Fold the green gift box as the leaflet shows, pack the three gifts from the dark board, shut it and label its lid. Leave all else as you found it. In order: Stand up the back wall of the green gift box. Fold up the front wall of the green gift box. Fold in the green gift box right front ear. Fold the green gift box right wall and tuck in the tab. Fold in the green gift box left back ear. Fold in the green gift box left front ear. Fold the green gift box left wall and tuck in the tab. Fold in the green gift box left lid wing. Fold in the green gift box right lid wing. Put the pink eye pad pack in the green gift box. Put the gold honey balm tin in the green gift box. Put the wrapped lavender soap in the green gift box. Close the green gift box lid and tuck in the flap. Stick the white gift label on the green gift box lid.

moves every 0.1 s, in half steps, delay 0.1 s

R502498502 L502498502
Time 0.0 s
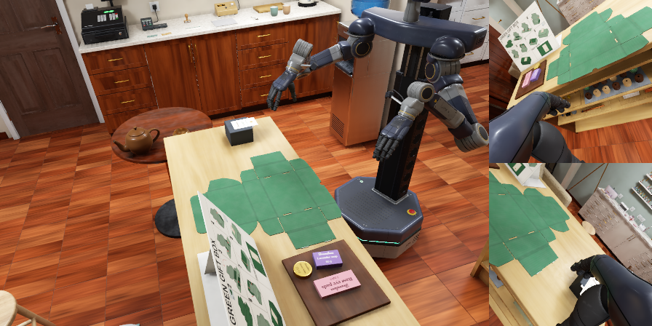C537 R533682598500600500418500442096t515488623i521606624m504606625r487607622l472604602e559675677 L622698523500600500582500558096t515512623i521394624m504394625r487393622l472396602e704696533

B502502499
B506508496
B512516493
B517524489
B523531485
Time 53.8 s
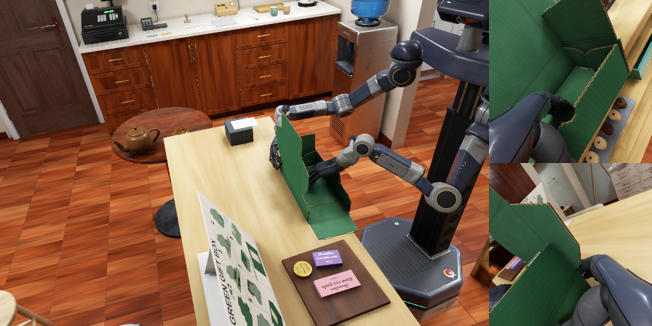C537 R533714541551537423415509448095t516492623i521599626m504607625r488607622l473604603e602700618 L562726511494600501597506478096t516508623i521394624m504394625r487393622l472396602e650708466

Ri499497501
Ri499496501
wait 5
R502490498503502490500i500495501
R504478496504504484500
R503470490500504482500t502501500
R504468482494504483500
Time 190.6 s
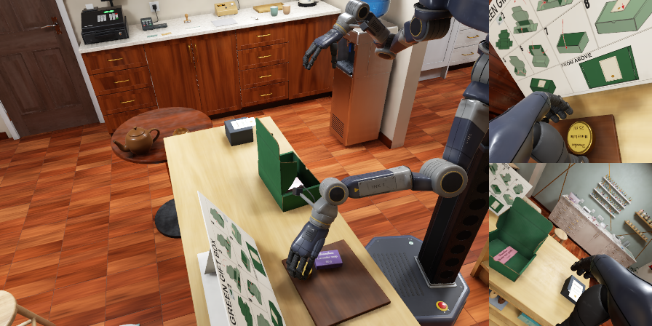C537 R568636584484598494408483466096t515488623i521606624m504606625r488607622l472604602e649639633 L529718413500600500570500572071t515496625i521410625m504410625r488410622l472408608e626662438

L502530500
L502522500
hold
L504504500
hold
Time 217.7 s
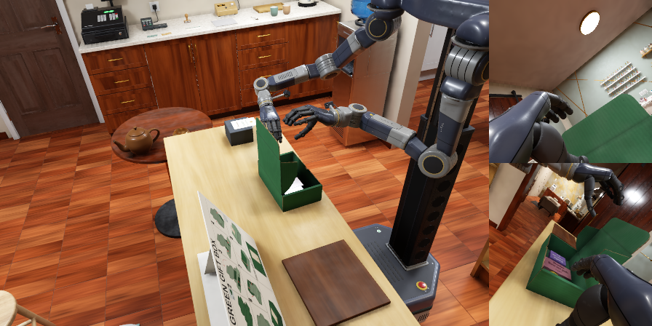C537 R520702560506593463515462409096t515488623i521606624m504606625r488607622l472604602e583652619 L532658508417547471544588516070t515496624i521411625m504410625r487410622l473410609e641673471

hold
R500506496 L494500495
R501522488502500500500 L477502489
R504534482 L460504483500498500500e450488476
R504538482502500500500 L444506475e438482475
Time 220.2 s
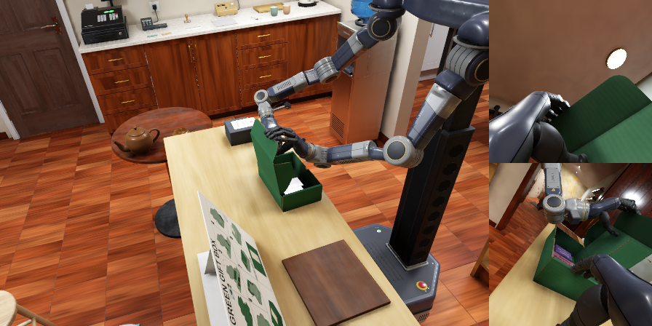C537 R521714557506592460516460410096t515488623i521601625m504608625r488607622l472604602e580654613 L511669500406498466498600499068t515493624i521408625m504410625r487408622l473408608e611663471

Ri500492502m500487502 L520516502t500505500i499505501
Ri500492502m500487502 L526518505t500504500i499507501r501504500
L527518507502498496500t500501500
Ri500492502m500486502 L527520507t500499500i500509501r500505500
Ri500491502 L523518507503500494500i500510501r500505500l499501500
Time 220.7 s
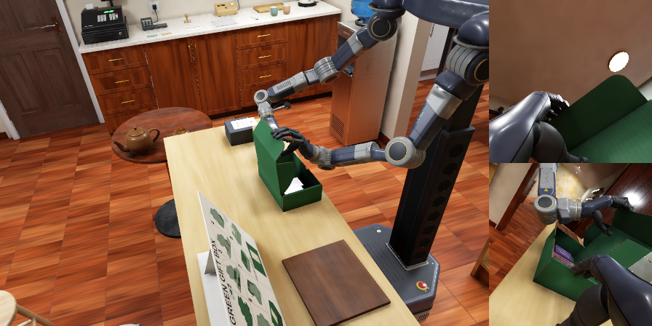C537 R521714557506591460516460410096t515488623i521601626m504607625r488607622l472604602e580653613 L517671502406498465498600499073t515497624i521408625m504410625r488408621l473408608e614665471

Rm500486501 L522518505503500492500r500505500l499501500
L522516505503500492500i500509500r500505500
L523516507503500490500
Ri501492502m501487501 L521516506503500488500
L523518507505500489500r500501501l499498499
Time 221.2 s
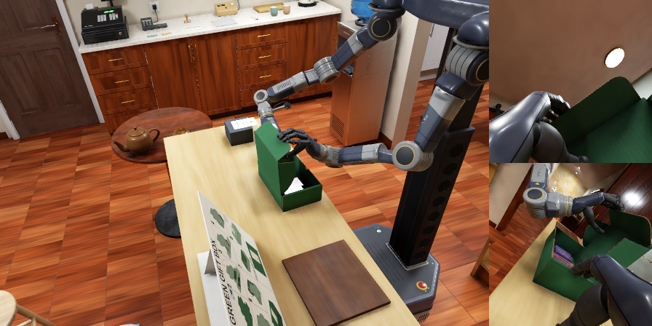C537 R521713557507591460516459410096t515488623i520600626m504606625r488607622l472604602e580653613 L522674504406504466504600501069t515496624i521413625m504410625r488412621l473411609e619667470

L525518507505500489500
L527522507506500487500i500503501l499497499
R504518500i500493501m500488501 L529524509506500483500r500501500l498495498
Ri500494501 L527526509508498479500l499496499
L525528507509498475500i499504500r500501500
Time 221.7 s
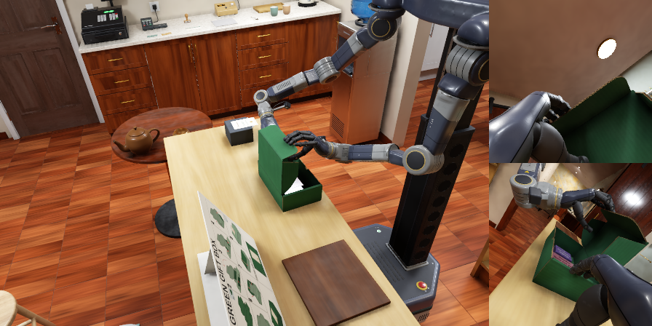C537 R521713557506591460516459410096t515488623i521599626m504606625r488607622l472604602e580653613 L530680507408520466518598507070t515496624i521411626m504410625r488411622l472410609e630671469

L520528504512500469500l500498499
L514522504514500467500
Rm501489502 L506516501514500467500i500504500r500499500
L500510498512500469500m500501500l500501500
L496506496509500473500l500500501
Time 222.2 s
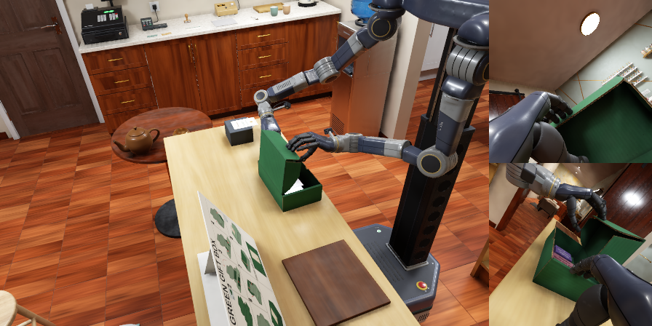C537 R521713557506591460516459410096t515488623i521600626m504606625r488607622l472604602e580653613 L533686508417547470544588516070t515496624i521411625m504410625r488411622l472409608e641673471

L496504496508500479500
L498504498m500502501
Lm500503501
Lm500504501
Ri500493502 Li500503500m500505500
hold
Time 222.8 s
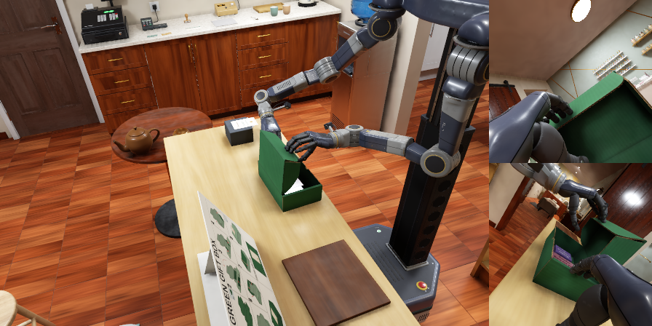C537 R521713557506591460516459410096t515488623i521600626m504606625r488607622l472604602e580653613 L533686508421554471551584519071t515496624i521411625m504408626r488411622l473410609e642674472

Ri500492501 Lm500506500
Ri500493501 L500504498500500500500t500506500i500496500m500499500r500493500l500493497
Ri500494501 L502500498497500510500t500515499i500487500m500489500r500485500l500490496
Rm500489502 L502490498492500519500t500515498i500485499m500485500r500484499l499486494
L496472498491500523500i500489498m500485499
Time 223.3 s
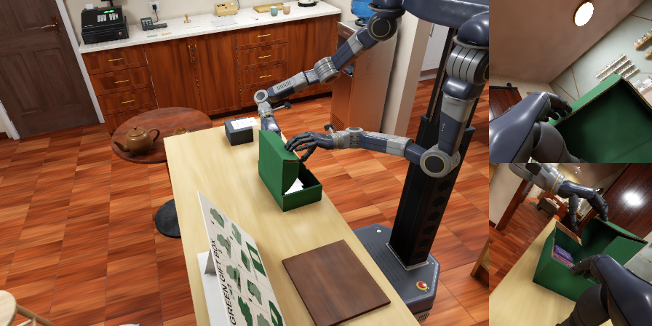C537 R521713557506591460516459410096t515488623i521600626m504606625r488607622l472604602e580654613 L533684508417547470544588516095t515509624i521398625m504398626r487397622l473401605e642674471

L489456495494500517500t500504499i500492497m500491499
Ri500493502 L481446490500500504500m500498500r500499500
L477442487503500488500i500499500m500502500
Ri500492501 L485444492509498475500i500502501m500504500
Ri500493501 L498450500514498467500i500503502
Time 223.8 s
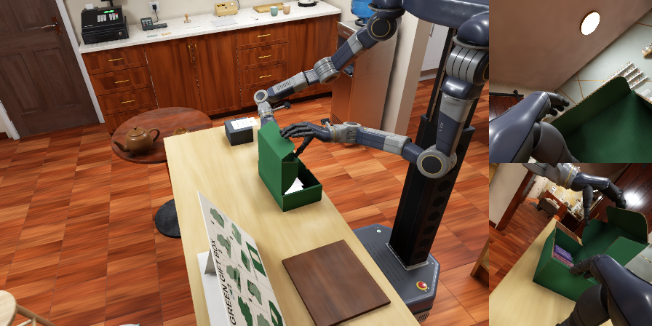C537 R521713557506591460516459410096t515488623i521600626m504606625r488607622l472604602e580654613 L529671506418549469546587517096t515513623i521392623m504392625r487393621l472396602e639673470

Ri500494501 L517458512517500460500
L530466520520500452500e456490497
Ri500493502 L530476520520502446500e432482496
Ri500492502 L513486514521502442500
L471498507521500442500
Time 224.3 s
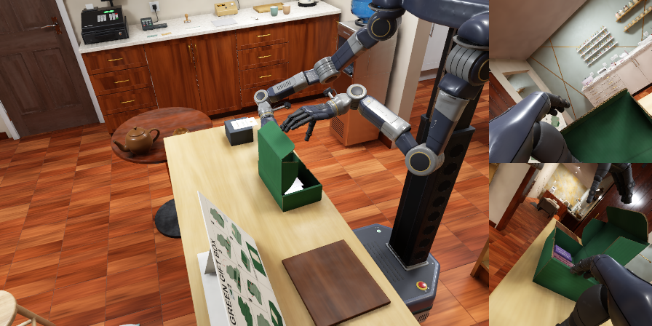C537 R521713557506591460516459410096t515488623i521600626m504607625r488607622l472604602e580653613 L535664510445581480576559528096t515513623i521394624m504394625r487393621l472396602e629671470

L435508503520500446500
L429518502517502458500
Ri500493501 L443528502513502471500
L460542497508500483500
L476544497505498491500
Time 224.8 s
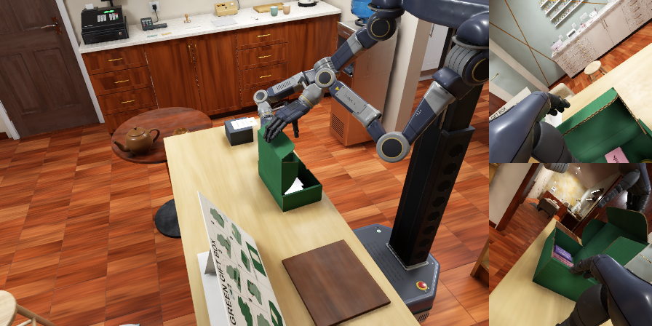C537 R521713557506591460516459410096t515488623i521600626m504606625r488607622l472604602e580654613 L520670512483598493592519533096t515513623i521394624m504394625r487393621l472396602e604659473

L490528497
L498510498
Ri499492502
Ri499491502
L500500498
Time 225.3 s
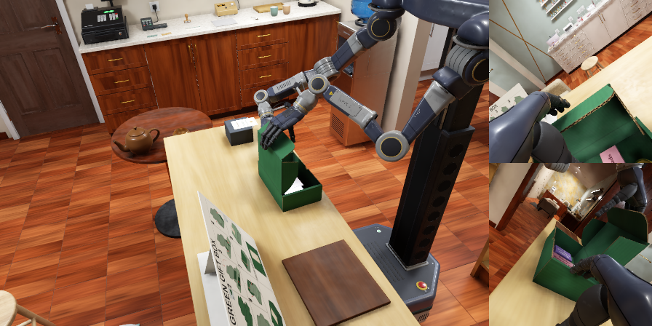C537 R521713557506591460516459410096t515488623i521600626m504606625r488607622l472604602e580654613 L519674512484599494592517534096t515513623i521394624m504394625r487393621l472396602e605659474

hold
L498500498
hold
hold
L500500500
hold
hold
Ri500491502
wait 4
Ri500492502
hold
Ri500492501
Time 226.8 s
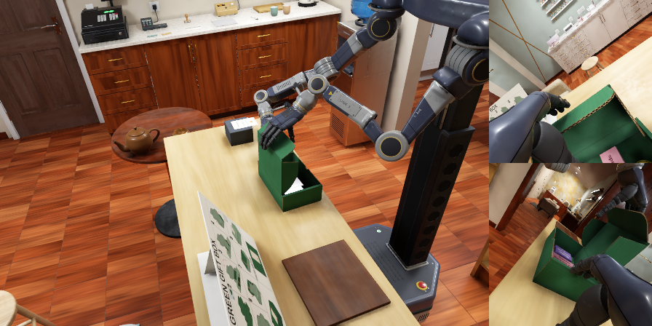C537 R521713557506591460516459410096t515488623i521600626m504606625r488607622l472604602e580654613 L519674512484599494592517534096t515513623i521394624m504394625r487393621l472396602e604659474

Ri500493501
Ri500494501
hold
hold
Ri500493502
Ri500492502
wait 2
Ri500493501
hold
Ri500494501
Rm500488502
Ri500493502 L508502503
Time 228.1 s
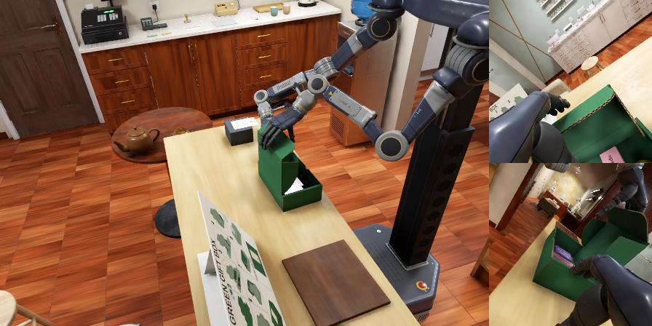C537 R521713557506591460516459410096t515488623i521600626m504607625r488607622l472604602e580654613 L519674512484599494592517534096t515513623i521394624m504394625r487393621l472396602e604659474

L521508510
Ri500492502 L536512520500502500500
L547512530
Ri500493501 L551512532500500498500
L550518534503500494500e511508507
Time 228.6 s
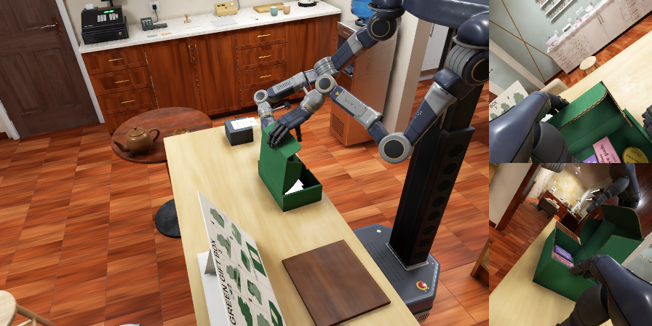C537 R521713557506591460516459410096t515488623i521600626m504606625r488607622l472604602e580654613 L528677518484599494593517534096t515513623i521393623m504394625r487393621l472396602e609662476

Ri500494501 L548526536503500488500
L548534536506500485500i501503501
L541542529508500481500m500501501
Ri500493502 L522550519509500473500
Ri500492502 L503552506509500473500i500502501
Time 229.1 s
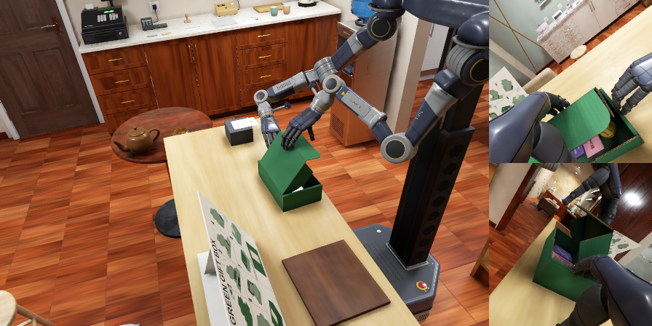C537 R521713557506591460516459410096t515488623i521600626m504606625r488607622l472604602e580654613 L540687526500600500594500535096t515513623i521394624m504392625r487393621l472396602e611664478

L490544499508500483500i500502501m501502501
L487530494505500493500
L493514495
Ri500493501
Lm500501500
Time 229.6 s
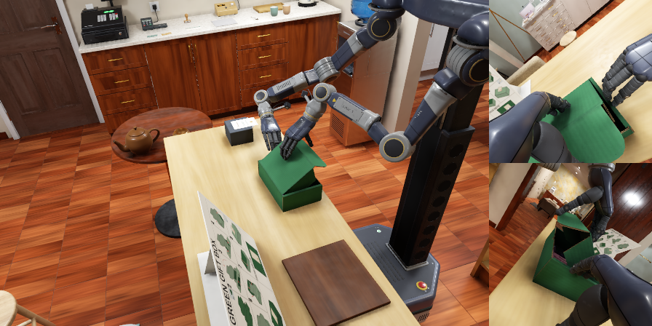C537 R521713557506591460516459410096t515488623i521600626m504606625r488607622l472604602e580653613 L538693526508600503593492535096t515513623i521395625m505394626r487393621l472396602e610663479

hold
L496504500500500498500
L487504505500502496500i499500500
Ri500492502 L483508508
Ri500491502 L481512506500500500500
L482518502499500506500i500499500
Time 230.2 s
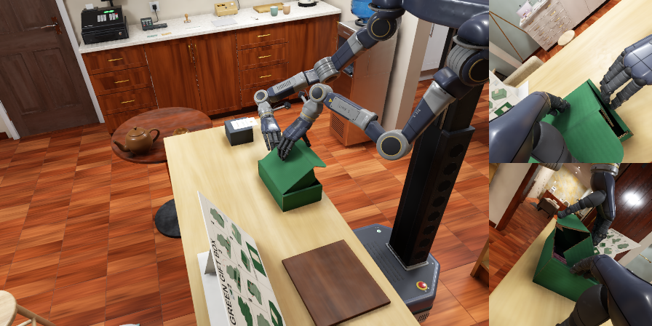C537 R521713557506591460516459410096t515488623i521600626m504606625r488607622l472604602e580654613 L535695527509600503594490534096t514514622i520395624m504394626r487393621l472396602e608662480

L482524496496500516500t501498501
L483528492494500517500
L479526490495500511500i501499499m499500499
L477524489497500510500t502496501i501498499
L481524490497500512500t502495502
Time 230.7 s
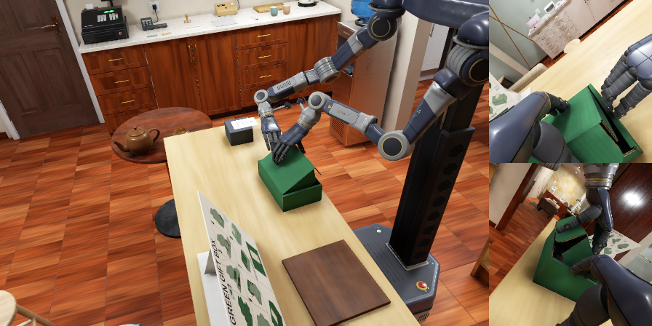C537 R521713557506591460516459410096t515488623i521600626m504606625r488607622l472604602e580653613 L529701526498600499594502534096t514515622i521397625m504394625r487393621l472396602e610663479

L491524493497500512500t502494502m500499500
L498520496494498513500t502493503i500495499
L502518498495498511500t502491503
Li500496499
Rm501489502 Lt502490503m500501501
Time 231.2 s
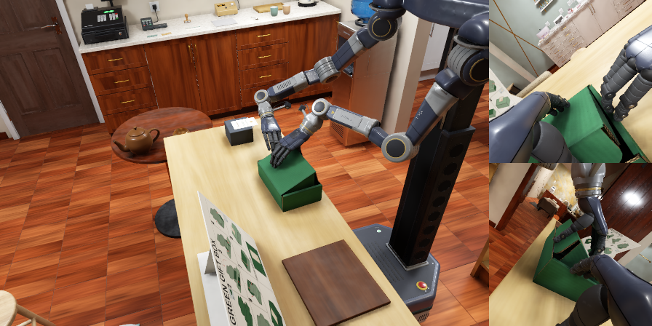C537 R521713557506591460516459410096t515488623i520600626m503606625r488607622l472604602e580653613 L528705526488599495593513533096t515515622i521392623m504392624r487393621l472396602e613665479

Li500501500m501503501
Lt501491503i500502501
Lm501503501
Li500501500
L501502494503500494500m500503501
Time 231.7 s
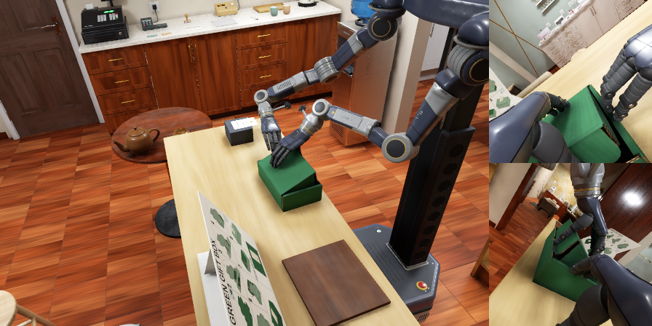C537 R521713557506591460516459410096t515488623i521600626m504606625r488607622l472604602e580653613 L528705526488599495593513534096t516512623i521393624m504392625r487393621l472396602e613665479

L507496491505498489500t500493502m500504501
Rm501490501 L517496490506498487500
L527498495m500505501
L534500500500498496500t498495501
L540500507498498500500t498496501i499501500
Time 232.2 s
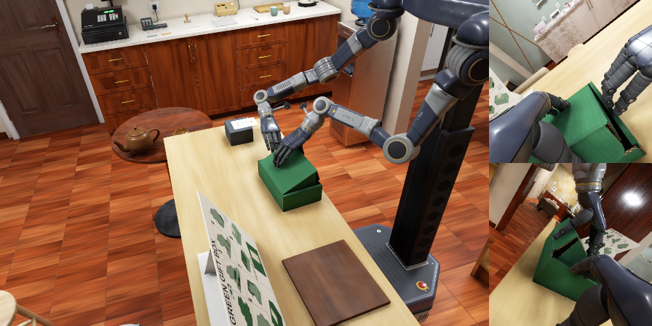C537 R520713557507591460516459410096t515488623i521600626m505606625r488607622l472604602e580653613 L532703526493600498594507534096t517509624i522394624m505392625r487393621l472396602e614665479

L541500511m499505501e514506498
L539500513500500500500t498499500m499505501
L537502512500500500500t499503499
L539504515500500502500t500505498i500497499
L539508515t501505498m500503500
